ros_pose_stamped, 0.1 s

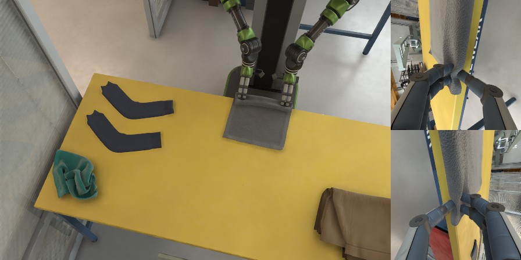R 393 -94 814, 87 0 -50, 50 -1 87, 5, tips 0 -8 145, 12 15 148, -12 12 148. L 393 109 815, 87 -1 -49, -49 0 -87, 4, tips 0 10 146, 12 -11 148, -12 -10 147. Base. Camera 1405 -36 2328, -45 -14 -88, -23 97 -3
right_pose: {position: {x: 0.3926, y: -0.0942, z: 0.8138}, orientation: {x: 0.614, y: 0.610, z: 0.356, w: 0.353}}
right_gripper: {position: 0.0046}
right_thumb: {thumb_x: 0.0000, thumb_y: -0.0083, thumb_z: 0.1447}
right_index: {index_x: 0.0115, index_y: 0.0147, index_z: 0.1476}
right_middle: {middle_x: -0.0115, middle_y: 0.0122, middle_z: 0.1476}
left_pose: {position: {x: 0.3928, y: 0.1091, z: 0.8149}, orientation: {x: -0.611, y: 0.611, z: -0.358, w: 0.354}}
left_gripper: {position: 0.0039}
left_thumb: {thumb_x: 0.0000, thumb_y: 0.0105, thumb_z: 0.1458}
left_index: {index_x: 0.0115, index_y: -0.0110, index_z: 0.1476}
left_middle: {middle_x: -0.0115, middle_y: -0.0100, middle_z: 0.1470}
base: {forward: 0.0000, left: 0.0000, turn_left: 0.000}

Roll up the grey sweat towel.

right_pose: {position: {x: 0.3921, y: -0.0945, z: 0.8126}, orientation: {x: 0.614, y: 0.610, z: 0.355, w: 0.353}}
right_gripper: {position: 0.0000}
right_thumb: {thumb_x: 0.0000, thumb_y: 0.0075, thumb_z: 0.1371}
right_index: {index_x: 0.0115, index_y: -0.0018, index_z: 0.1409}
right_middle: {middle_x: -0.0115, middle_y: -0.0036, middle_z: 0.1410}
left_pose: {position: {x: 0.3934, y: 0.1100, z: 0.8128}, orientation: {x: -0.612, y: 0.611, z: -0.357, w: 0.353}}
left_gripper: {position: 0.0000}
left_thumb: {thumb_x: 0.0000, thumb_y: -0.0073, thumb_z: 0.1375}
left_index: {index_x: 0.0115, index_y: 0.0037, index_z: 0.1411}
left_middle: {middle_x: -0.0115, middle_y: 0.0041, middle_z: 0.1415}
